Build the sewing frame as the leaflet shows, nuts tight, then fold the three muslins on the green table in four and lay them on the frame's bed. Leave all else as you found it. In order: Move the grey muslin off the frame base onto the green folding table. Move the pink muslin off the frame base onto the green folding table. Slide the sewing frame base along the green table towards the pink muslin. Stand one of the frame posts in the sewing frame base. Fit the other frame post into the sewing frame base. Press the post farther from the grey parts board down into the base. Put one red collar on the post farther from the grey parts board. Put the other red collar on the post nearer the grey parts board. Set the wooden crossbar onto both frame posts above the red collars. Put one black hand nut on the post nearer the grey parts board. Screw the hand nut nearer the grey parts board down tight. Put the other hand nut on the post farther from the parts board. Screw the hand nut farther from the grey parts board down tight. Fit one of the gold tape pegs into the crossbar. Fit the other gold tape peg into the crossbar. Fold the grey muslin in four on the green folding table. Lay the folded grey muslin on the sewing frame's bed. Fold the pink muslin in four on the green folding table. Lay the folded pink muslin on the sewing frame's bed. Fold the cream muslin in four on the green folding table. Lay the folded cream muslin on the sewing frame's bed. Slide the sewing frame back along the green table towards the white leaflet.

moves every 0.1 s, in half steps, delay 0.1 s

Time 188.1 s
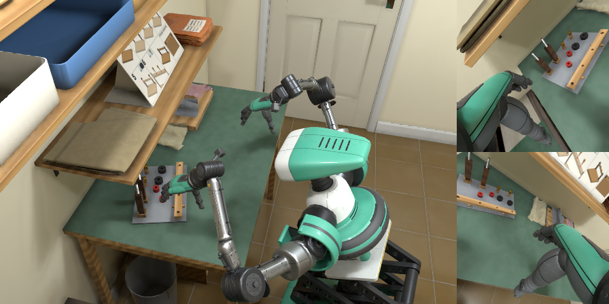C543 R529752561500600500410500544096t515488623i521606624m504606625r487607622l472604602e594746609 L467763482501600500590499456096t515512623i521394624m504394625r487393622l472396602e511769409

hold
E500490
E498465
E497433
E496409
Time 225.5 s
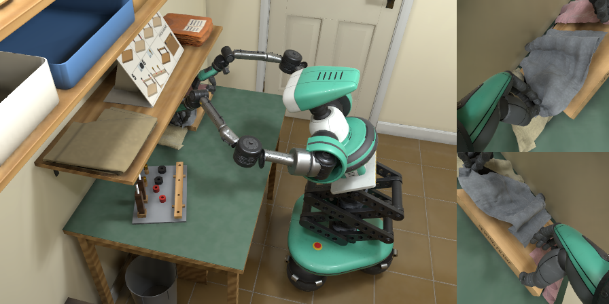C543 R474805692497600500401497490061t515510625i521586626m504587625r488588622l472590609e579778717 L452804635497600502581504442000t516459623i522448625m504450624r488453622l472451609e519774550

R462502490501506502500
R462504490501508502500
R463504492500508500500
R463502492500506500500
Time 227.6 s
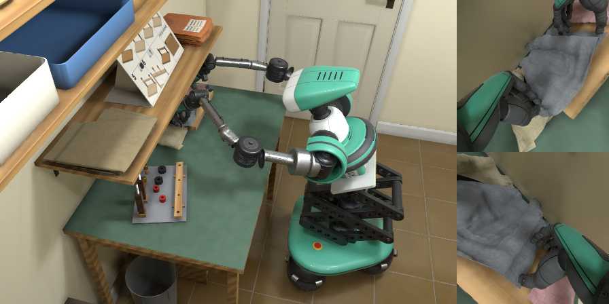C543 R453809688496600500400496500065t515507625i521587626m504587625r488588622l472590609e561779700 L452804635497600502581504442000t516459623i522448625m504450624r488453622l472451609e519774550

R500508500
R500508500
R502508499
R502506499e501496502
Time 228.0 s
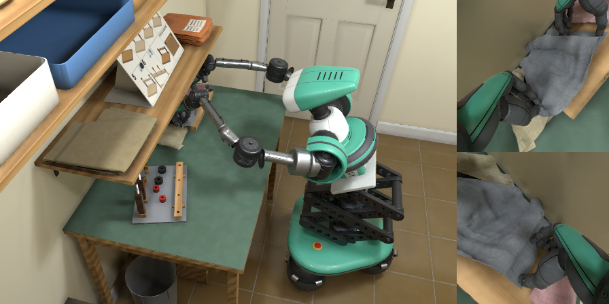C543 R453811688496600500400496500065t515507625i521587626m504587625r488588622l472590609e561779700 L452804635497600502581504442000t516459623i522448625m504450624r488453622l472451609e519774550

R502504499
hold
hold
hold
R500506500t500502500i500498500m500497500r500497500l500496500
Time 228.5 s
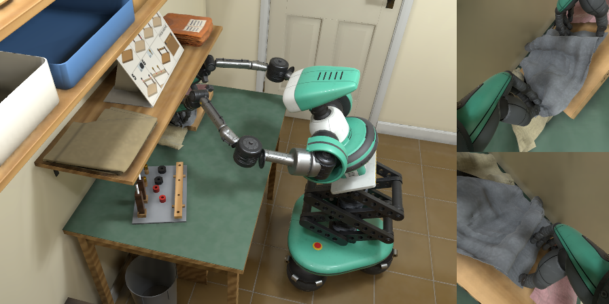C543 R453812688497600500400497500064t515508625i521587626m504587625r488588622l472590609e561779701 L452804635497600502581504442000t516459623i522448625m504450624r488453622l472451609e519774550

R500508500t500507500i500493500m500492500r500492500l500490500
Rt500511500i500489500m500488500r500488500l500487500
Rt500511500i500489500m500488500r500488500l500488500
Rt501511500i500488500m500488500r500488500l500493500
Rt501511500i500494500m500495500r500495500l500495500
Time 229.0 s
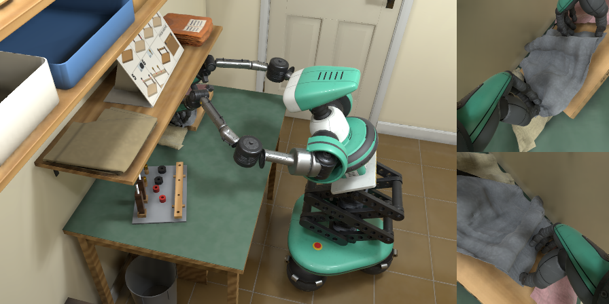C543 R454812688497600500400497500050t514511625i521577626m504576625r488576622l472576609e561779701 L452804635497600502581504442000t516459623i522448625m504450624r488453622l472451609e520774550

Rt501511500i500494500m500495500r500495500l500496500
Rt501512500
Rt501503499i500496499r500494500l500494500
Rt501509498i500493498m500496499r500492500l500492500
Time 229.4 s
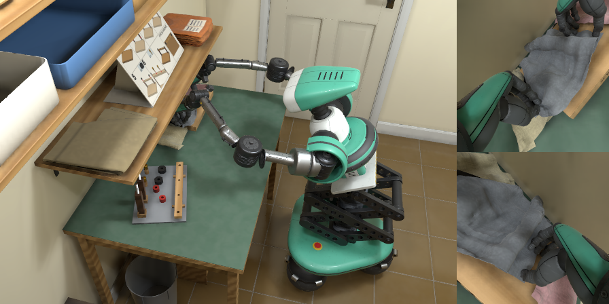C543 R454812688497600500400497500036t514517625i521569626m504569625r488569622l472571609e561779700 L452804635497600502581504442000t516459623i522448625m504450624r488453622l472451609e519774550

Rt501512497i500491498m500495499r500492500l500492500
Rt501512498m500495499
hold
Rt501505500i500498500m500498500r500498500l500498500
